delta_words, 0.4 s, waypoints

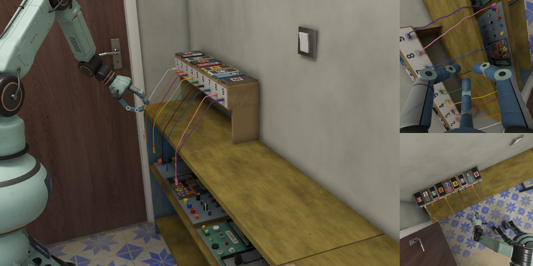R -248 545 1691, 73 68 5, -57 56 61, 24, tips 0 -20 146, 17 10 147, -17 10 146. Base. Camera 1460, -2 37 93, 100 5 0

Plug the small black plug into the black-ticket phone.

R down 9 away 4 tipaway 15 cw 19 tipleft 9 open 1t500500500i500500500m499500500 B500500500
